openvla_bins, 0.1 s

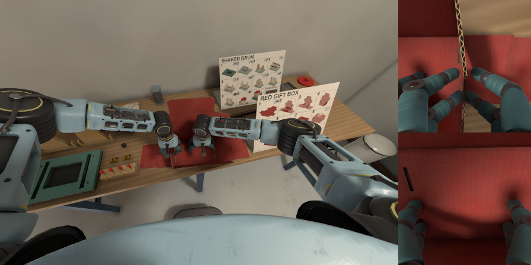R 12 78 712, -1 48 88, -100 8 -5, 112, tips 19 -66 131, 19 67 131, -19 66 131, -19 -66 131. L -135 88 660, 0 56 83, -100 7 -5, 15, tips 19 16 132, 19 -15 129, -19 -8 129, -19 7 129. Base. Head -5 56. Camera 650, 0 -56 -83

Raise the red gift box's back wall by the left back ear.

128 128 128 128 128 128 232 128 128 128 128 127 129 128 128 128 128 128 128 128 128 127 129 126 127 34 128 128 128 128 128 128 128 128 128 128 128 128 128 128 128 128 128
